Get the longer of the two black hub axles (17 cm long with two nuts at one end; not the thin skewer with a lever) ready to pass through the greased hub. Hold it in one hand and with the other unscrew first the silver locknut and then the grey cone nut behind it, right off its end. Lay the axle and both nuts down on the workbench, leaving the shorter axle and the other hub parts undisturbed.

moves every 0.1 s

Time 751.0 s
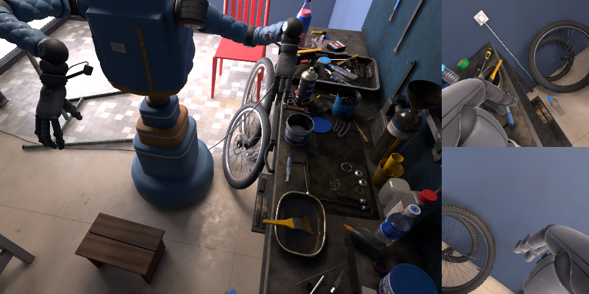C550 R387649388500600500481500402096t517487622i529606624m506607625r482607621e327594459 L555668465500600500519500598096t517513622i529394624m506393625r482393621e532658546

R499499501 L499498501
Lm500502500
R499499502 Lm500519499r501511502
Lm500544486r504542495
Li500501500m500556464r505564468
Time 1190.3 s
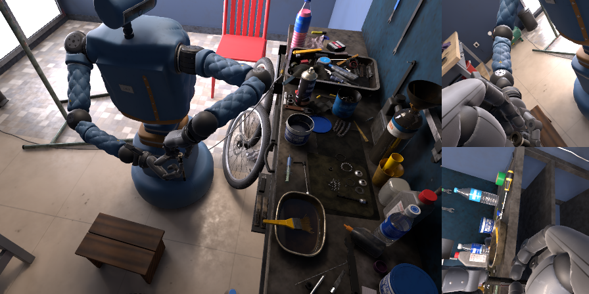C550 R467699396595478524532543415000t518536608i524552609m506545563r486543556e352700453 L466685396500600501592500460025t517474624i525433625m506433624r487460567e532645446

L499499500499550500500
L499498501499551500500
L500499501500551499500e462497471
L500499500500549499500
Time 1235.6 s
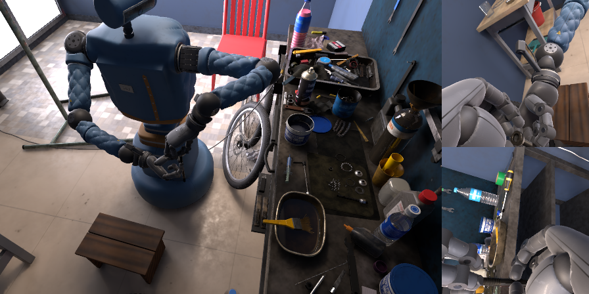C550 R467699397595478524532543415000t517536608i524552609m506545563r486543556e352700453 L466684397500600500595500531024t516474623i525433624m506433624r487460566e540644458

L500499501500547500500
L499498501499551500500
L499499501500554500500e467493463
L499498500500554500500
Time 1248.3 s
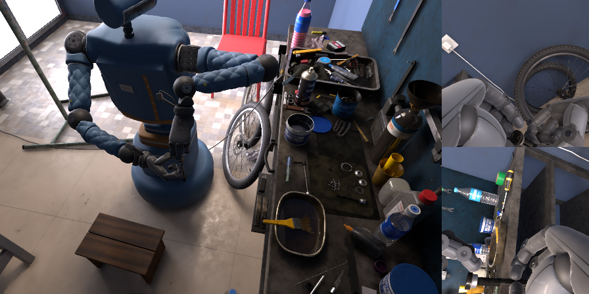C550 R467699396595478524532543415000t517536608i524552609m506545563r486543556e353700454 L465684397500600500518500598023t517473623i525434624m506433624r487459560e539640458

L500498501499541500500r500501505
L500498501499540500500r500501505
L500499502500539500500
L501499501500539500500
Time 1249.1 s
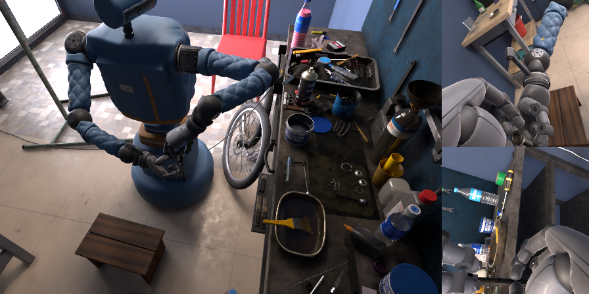C550 R467699397595478524532543415000t517536608i524552609m506545563r486543556e352701453 L466683397500600500597500523024t517473623i525433624m506433624r487460566e539645455

L500499501500549500500
L500498502499550500500
L499498502499550499500e466495465
L499499500500549499500e463491467
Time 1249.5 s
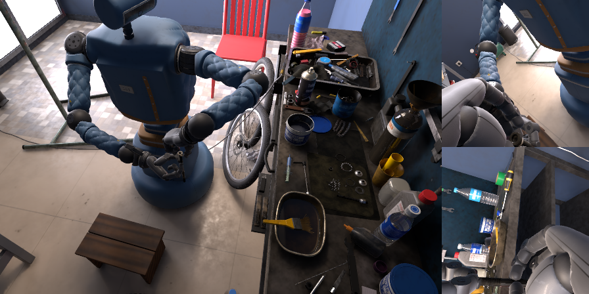C550 R467699396595478524532543415000t517536608i524552609m506545563r486543556e352700453 L466684397499600500587500451024t517473623i525433624m506433624r487460566e527644441

L499499500500549499500
L499499500499549499500e464495474
L499499501499547499500e468493480
L499498501499544499500e470478487
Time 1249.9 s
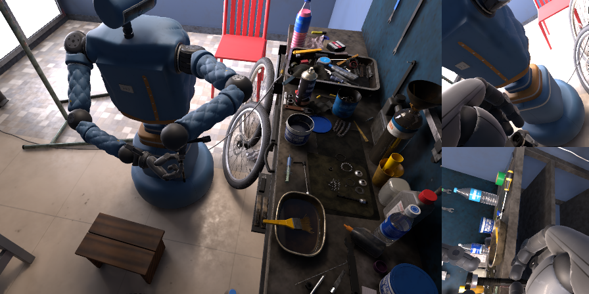C550 R467699396595478524532543415000t517536608i524552609m506545563r486543556e353700454 L466684396499600500522500402024t517473623i525433624m506433624r487460566e513641431

Re502501501 L499498501500543499500e470465494
L499497501500545499500e471464498
L499498501500543500500e476473499
L499499501500526500500
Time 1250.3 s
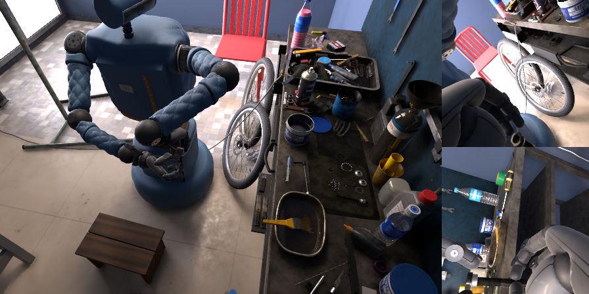C550 R467699396595478524532543415000t517536608i524552609m506545563r486543556e353700454 L466683396500600500457500410024t517473623i525433624m506433624r487460566e502627430

hold
hold
hold
Lt500498500i500502500m500502500
Lt500496500i500504500m500504500
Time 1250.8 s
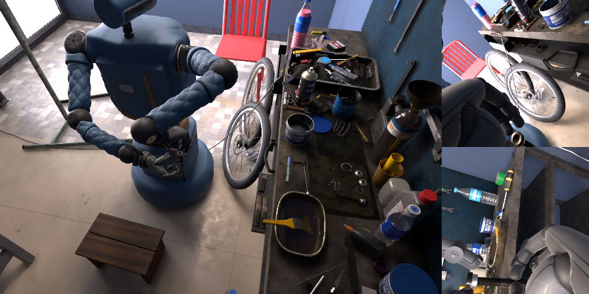C550 R467699396595478524532543415000t517536608i524552609m506545563r486543556e353700454 L466684396500600500451500413024t517473623i525433624m506433624r487460566e501626430

hold
L499499501499497500500t500497500i500504500m500504500
L499499502499478500500t500497500i500504500m500504500e502502500
L500498502500456501500i500504500m500504500e510504503
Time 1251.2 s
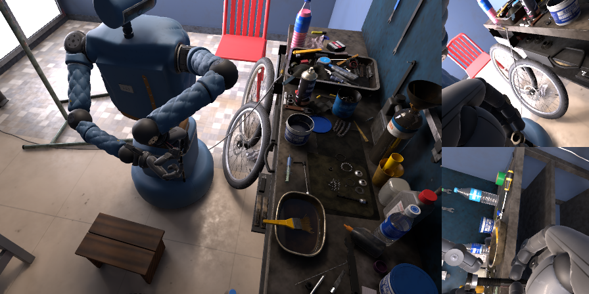C550 R467699396595478524532543415000t517536608i524552609m506545563r486543556e353700454 L465684396500600499464499407015t517469623i525438624m506438624r487460566e502626430

L501498502500447501500t500497500
L500498502500446500500m500501500
L499498502500446500500t501488496i500505498m500505498r500500498e534517514
L499498503500446501500t502479492i499510496m500509495r500500497e539521518
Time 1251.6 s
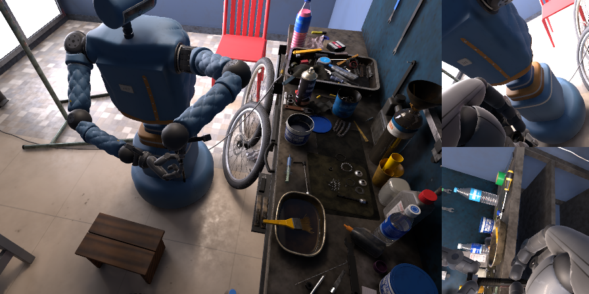C550 R467699396595478524532543415000t517536608i524552609m506545563r486543556e352700454 L466684396500600499543499410011t517467623i525440624m506440624r487460566e515631435

L500499503500446501500t502481493m500508496
L500498502500446500500t502483494m500509496r500500497
L499498502500446500500t502484495i499509497m500508497r500500497
L498498503500447501500t502485495
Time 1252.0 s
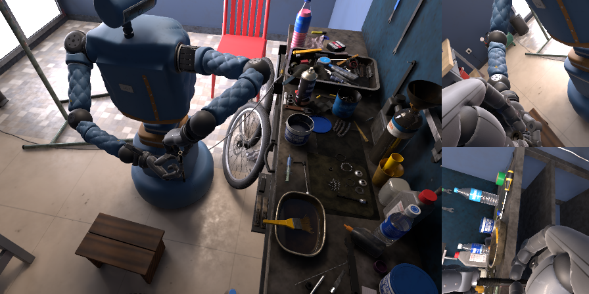C550 R467699396595478524532543415000t517536608i524552609m506545563r486543556e353701454 L466684397501600500596499471008t517465622i525441624m506442623r487460562e531636448

L498498503500451501500m500507497r500500497e525506532
L499499502500456500500t502487496i499508498
L498499501500460500500t502488496i499507498m500506498r500499497
L498499502500462501500t501489497i500506498m500505498
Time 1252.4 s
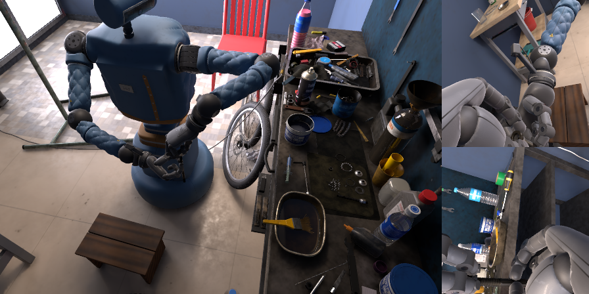C550 R467699396595478524532543415000t517536608i524552609m506545563r486543556e353701454 L465684397500600500592500539008t517466623i525441624m506442624r487459559e540639460

L499499502500463501500t501490497r500499498e507509509
L499498502500463500500t501491497i500505498m500504498r500499498e503509502
L499499501500463500500t501491497
L498499501500463500500r500499499e495499491
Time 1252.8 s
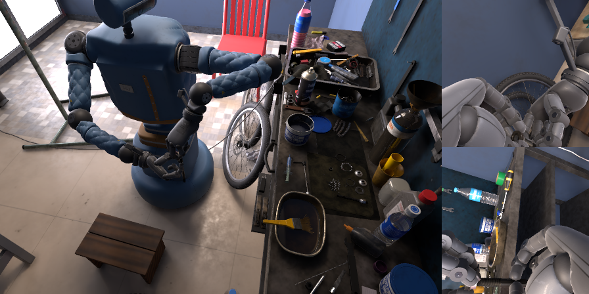C550 R467699396595478524532543415000t517536608i524552609m506545563r486543556e353701454 L465684397500600500557500582009t517466623i525441624m506441624r487458557e542642463

L498498501500461500500
L499499500500458500500t501490497i500506498m500505498
L499498500500456500500t502489497
L498499501500453501500
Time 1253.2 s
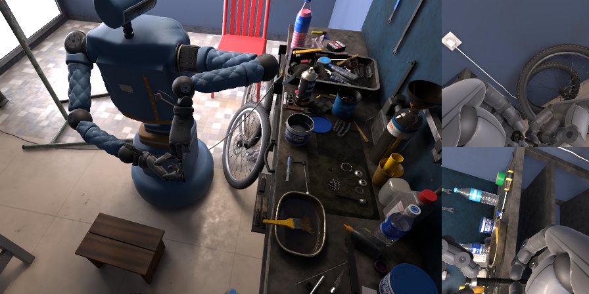C550 R467699396595478524532543415000t517536608i524552609m506545563r486543556e353701454 L465684397500600500498500600008t517466623i525441624m506441624r486458556e537636455

L498499501500452501500
L499497500500468500500t501489497
L499496501t501490497
L500496502500498500500
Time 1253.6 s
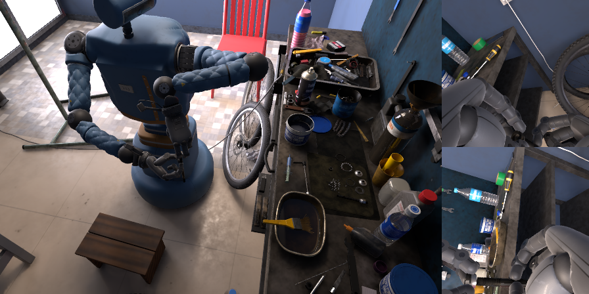C550 R467699396595478524532543415000t517536608i524552609m506545563r486543556e353701454 L465683396500600499453500588008t517466623i525441624m506441624r486458556e527630446

L500496502
Lt501491497
hold
L499498501
Li500505498m500504498
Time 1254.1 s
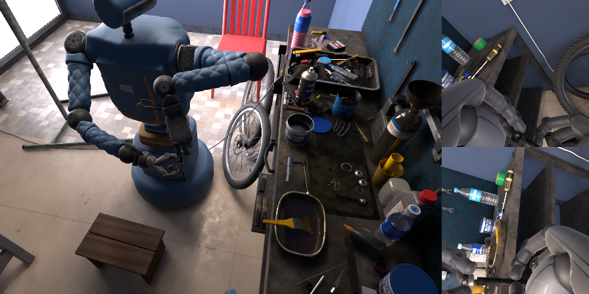C550 R467699396595478524532543415000t517536608i524552609m506545563r486543556e353700454 L465682397500600500453500588008t517466623i525441624m506441624r486458556e527630446

L499497501
L500490501
L502482502t501489496m500505498
L515482504500498500500t501488496i500506498
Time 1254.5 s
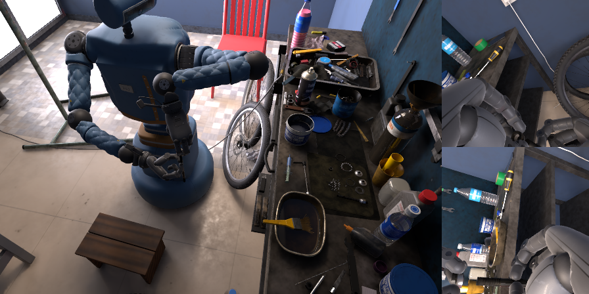C550 R467699396595478524532543415000t517536608i524552609m506545563r486543556e353701454 L465679397500600500453500588008t517466623i525441624m506441624r486458556e528629447

L530487507500495500500
L542495508500494500500t501487496i499507498m500506497
L549501509500493499500e527522529
L551503510500492499500
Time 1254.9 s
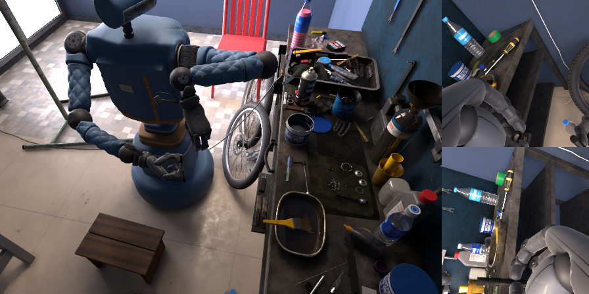C550 R467699396595478524532543415000t517536608i524552609m506545563r486543556e353700454 L483677400500600500445500583008t517465623i525441624m506441624r486458556e539636458

L551503510500492500500t501488496m500506498
L551504510500492500500
L551503510500492499500
L551503510500492499500t501489497
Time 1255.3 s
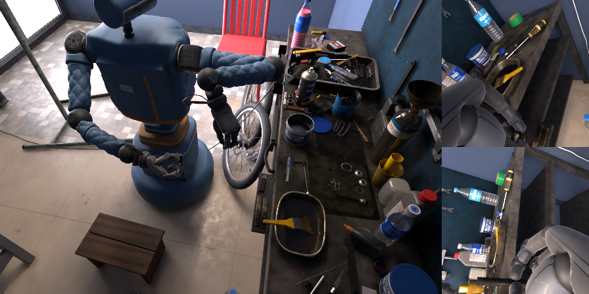C550 R467699396595478524532543415000t517536608i524552609m506545563r486543556e353701454 L506679404499600500435500576008t517465623i525441624m506441624r486458556e548651473

L551503510500492499500t501490497i500506498m500505497
L551503510500492499500
L551503510500492499500m500505498
L551503510500492499500t501490497
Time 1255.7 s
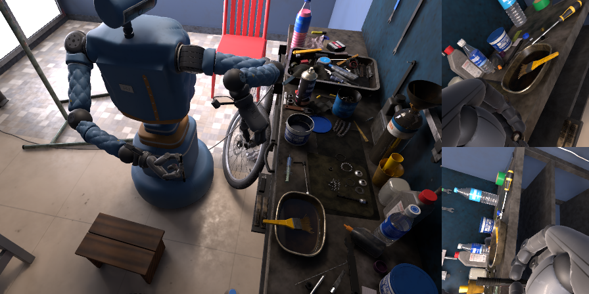C550 R467699396595478524532543415000t517536608i524552609m506545563r486543556e353701454 L529681408500600500426500568008t517466623i525441624m506441624r486458556e551663486

L551503510500492499500
L551503510500492500500
L550503509500493500500
L550503509500493499500i500505499
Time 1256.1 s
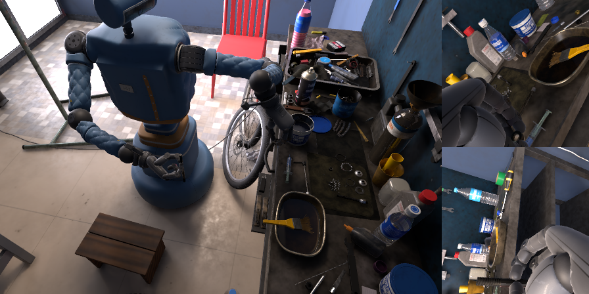C550 R467699396595478524532543415000t517536608i524552609m506545563r486543556e353701454 L553683412499600500419499559008t517466623i525441624m506441624r486458556e551669495

L551503510500492499500t501491497
L551503510499492499500m500504498
L551503510499492499500e499505503
L550506509500492499500t500492498
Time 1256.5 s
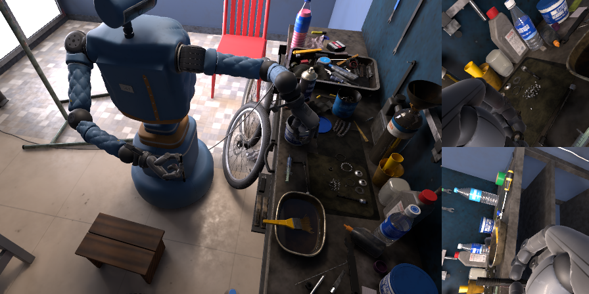C550 R467699396595478524532543415000t517536608i524552609m506545563r486543556e353701454 L573685415500600500413500550008t517466623i525441625m506441624r486458556e550671499

L549511507500493499500
L545518504500494499500
L539524502499495499500t501492498i500504499
L530528499499496499500e500501495
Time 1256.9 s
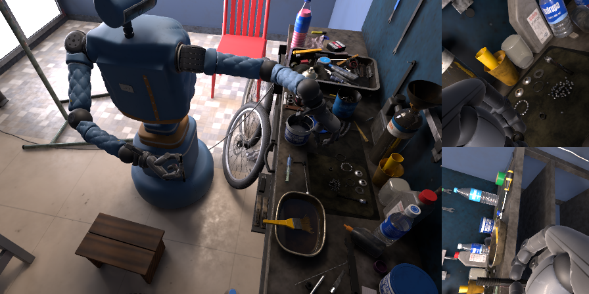C550 R467699396595478524532543415000t517536608i524552609m506545563r486543556e353701454 L596694418500600500408500540009t516466623i525441625m506441624r486458556e551671499

L523530497t501493498m500503499e500501494
L516528495e500500494
L511526496499499500500t501494498i500503498e500500494
L507522496
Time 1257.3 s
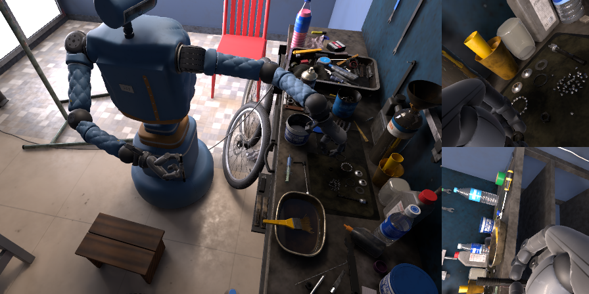C550 R467699396595478524532543415000t517536608i524552609m506545563r486543556e352701454 L605707416500600500407500538009t516466623i525441625m506441624r486458556e551671498

L505517497i500503499m500503499
L503513498500500499500t501492498i500504499m500504498
L502509499t501489497i500506499m500505498
L501504500i500506498
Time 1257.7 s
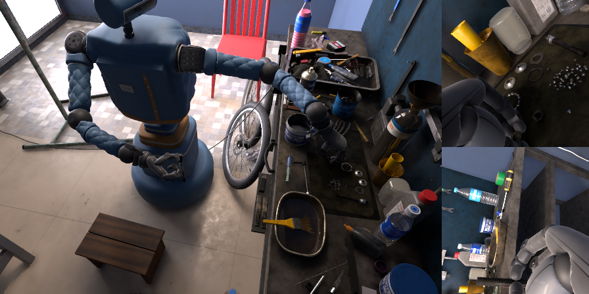C550 R467699396595478524532543415000t517536608i524552609m506545563r486543556e352701454 L607714415500600500407500537009t517466623i525441624m506441624r486458556e551671496

Lt501489497i499507498m500506498
Lt501490497i500506498
Lt501491497m500505498
Lt501491498i500505499
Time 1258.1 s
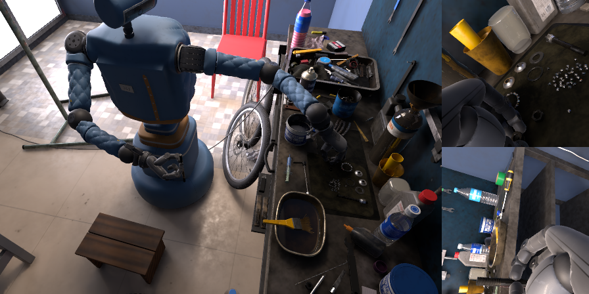C550 R467699396595478524532543415000t517536608i524552609m506545563r486543556e352701454 L607715415500600500407500537008t517466623i525441624m506442624r486458556e551671496

Lt501492498i500504499m500504498
Lt501496499i500502499m500502499
Lt500499500i500500499m500501500
Lt500501500i500499500m500499500
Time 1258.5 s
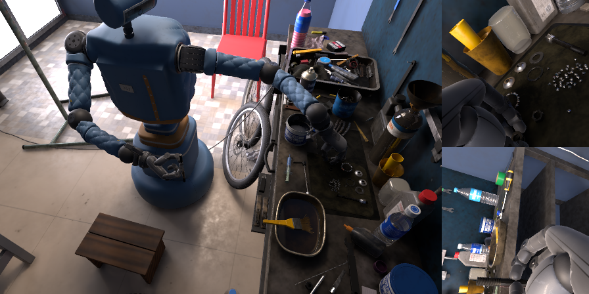C550 R467699396595478524532543415000t517536608i524552609m506545563r486543556e352701454 L607715415500600500407500538010t517467623i525441624m506441624r486458556e551671496

Lt500501500i500499500m500498500
Lt500502499i500498500m500498499
Lt500503500i500497500m500497500
Lt500506500i501494500m500494500r500501503
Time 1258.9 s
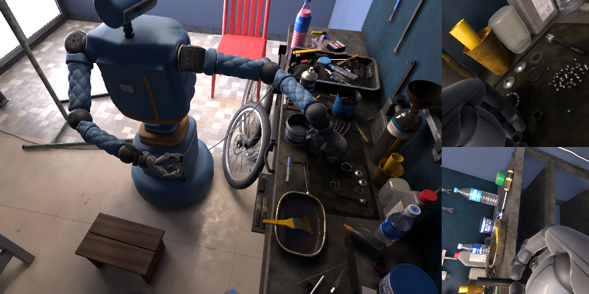C550 R467699396595478524532543415000t517536608i524552609m506545563r486543556e352701454 L607715415500600500407500538013t517468623i525439624m506439624r486458556e551671496

Lt500504500r500501505
Lr500501505
Li500499500r500501506
Lr500501505
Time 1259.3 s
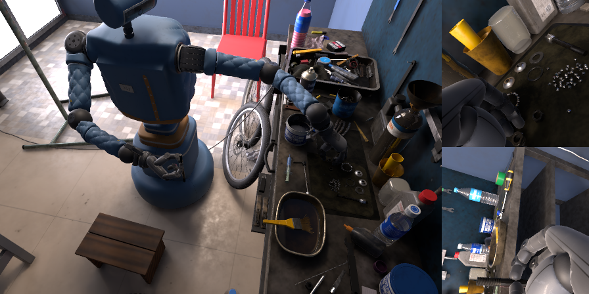C550 R467699396595478524532543415000t517536608i524552609m506545563r486543556e352701454 L607715415500600500407500538023t517473623i525433624m506434624r487459561e551671496

Lr500501505
L499495501
L499490501
L498483502
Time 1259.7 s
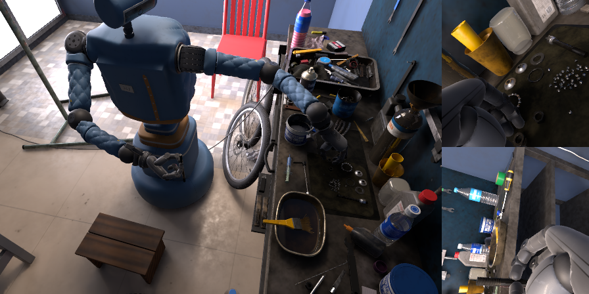C550 R467699396595478524532543415000t517536608i524552609m506545563r486543556e352701454 L607714415500600500407500538023t517473623i525433624m506433624r487460567e551670496

L497476503
L495472504
L490468507
L487468509e500501502
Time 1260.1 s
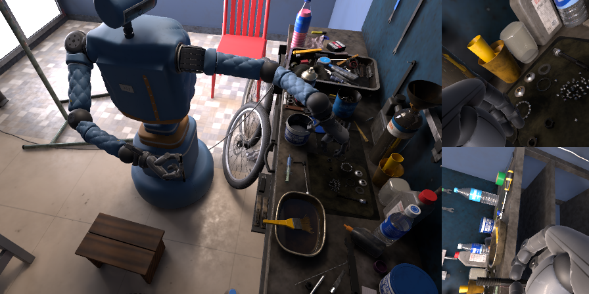C550 R467699396595478524532543415000t517536608i524552609m506545563r486543556e352701454 L605702416500600500407500538023t517473623i525433624m506433624r487460567e551670497

L486471509e500502500
L489479507e500501499
L495489504
hold
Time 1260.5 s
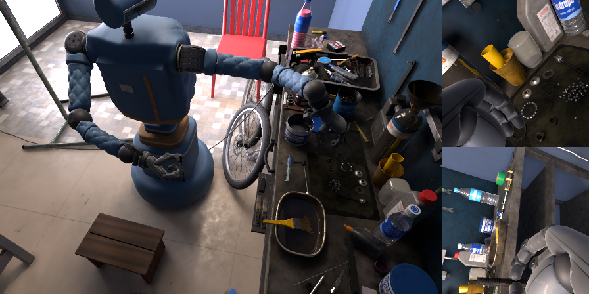C550 R467699396595478524532543415000t517536608i524552609m506545563r486543556e352701454 L601693419501600500407501538023t517473623i525433624m506433624r487460567e551671498

hold
hold
Lt500501501i500499501
Lt500508502i501490502m500508495
Lt500522502i502477502m500520479
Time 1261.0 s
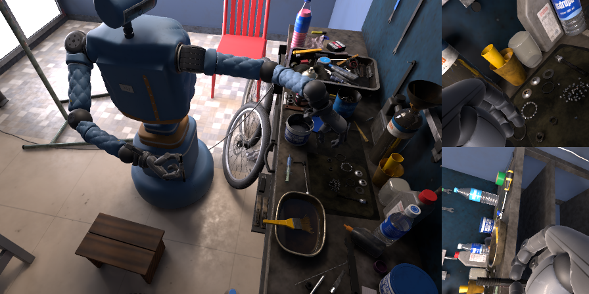C550 R467699396595478524532543415000t517536608i524552609m506545563r486543556e352701454 L601693419500600500407500538027t517477624i526428626m506438622r487460567e551671498

Lt500530500i503467499m500522463
Lt501530498m500514459
Lt501522497i502482497m500504474
Lt500512497m500501489
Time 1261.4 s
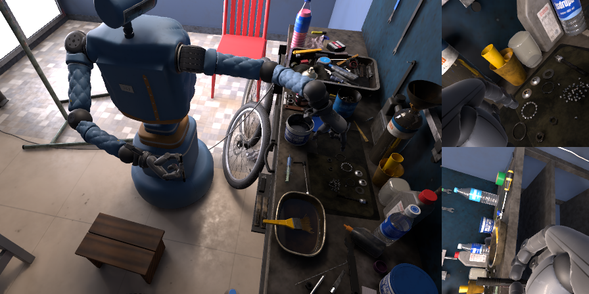C550 R467699396595478524532543415000t517536608i524552609m506545563r486543556e352701454 L601693419500600500407500538067t517510623i529396624m506456579r487460567e551671498

Lm500500495
hold
hold
hold
hold
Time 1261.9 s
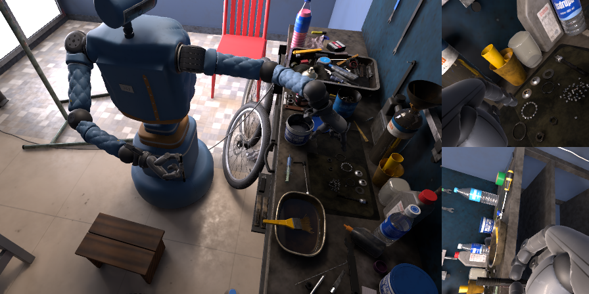C550 R467699396595478524532543415000t517536608i524552609m506545563r486543556e352701454 L601693419500600500407500538071t517513622i529394624m506456575r487460567e551671498

R499498502501501499500 L485497499500501505500t500495501i500501500
R499498502503502498500 L471495497500502510500t500487502i499507502
R499498502505502497500e500497498 L460493496500503513500t500483499i499512501
R499498502507502496500 L454493495500503515500t500485494i499515499
